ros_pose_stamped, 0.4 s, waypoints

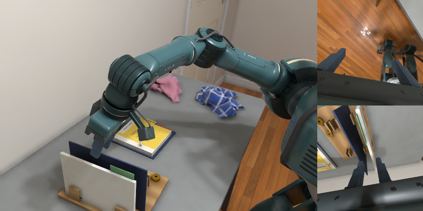R 594 -13 220, 30 -16 -94, 50 86 2, 28. L 273 390 295, 0 0 -100, 0 -100 0, 110. Base. Camera 531 490 645, -10 -85 -52, -99 8 7
right_pose: {position: {x: 0.5944, y: -0.0129, z: 0.2205}, orientation: {x: 0.259, y: 0.951, z: -0.037, w: 0.166}}
right_gripper: {position: 0.0277}
left_pose: {position: {x: 0.2729, y: 0.3905, z: 0.2949}, orientation: {x: -1.000, y: 0.000, z: 0.000, w: 0.000}}
left_gripper: {position: 0.1100}
base: {forward: 0.0000, left: 0.0000, turn_left: 0.000}

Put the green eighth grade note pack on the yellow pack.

right_pose: {position: {x: 0.6047, y: -0.0131, z: 0.1478}, orientation: {x: 0.245, y: 0.954, z: -0.042, w: 0.168}}
left_pose: {position: {x: 0.2727, y: 0.3901, z: 0.2952}, orientation: {x: -1.000, y: 0.000, z: 0.000, w: 0.000}}
